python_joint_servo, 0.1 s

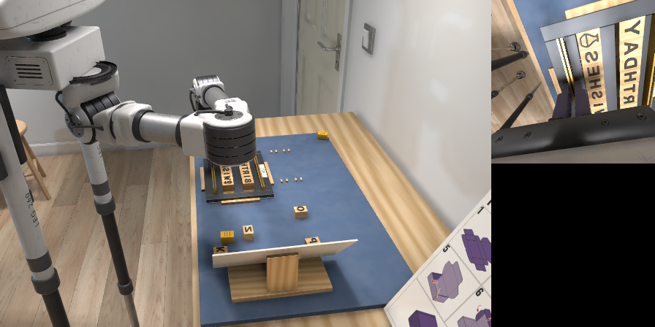R joints 26 95 -93 143 -89 84 11, 445 210 49, 0 0 -100, 96 29 0, 7. Torso joints 658. Base. Camera 744 -839 677, -16 85 -50, 98 18 -3
arm.servo_j([0.448, 1.654, -1.621, 2.500, -1.558, 1.475, 0.185])
arm.gripper.move(0.007)
torso.move(0.658)
base.move(0.000, 0.000, 0.000)

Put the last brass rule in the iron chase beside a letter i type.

arm.servo_j([0.445, 1.652, -1.632, 2.500, -1.570, 1.472, 0.188])
arm.gripper.move(0.000)
